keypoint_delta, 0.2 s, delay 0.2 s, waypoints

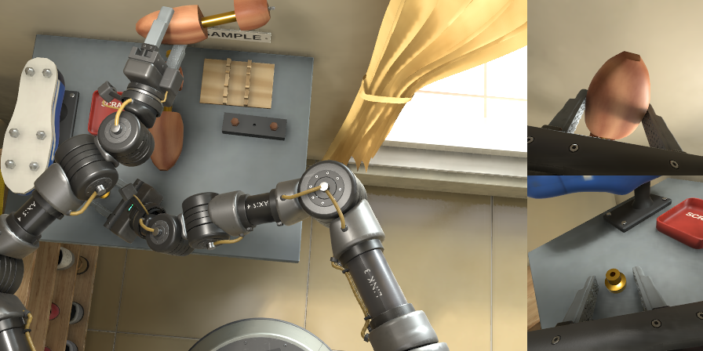R -305 1272 263, -73 48 48, 55 0 84, 48. L -138 997 487, 33 3 94, -22 -97 11, 70. Base. Camera 1286, 1 97 23, 100 -1 0

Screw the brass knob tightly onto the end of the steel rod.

R500500500522501532479501467 L500501499501507499498487502 B500500500
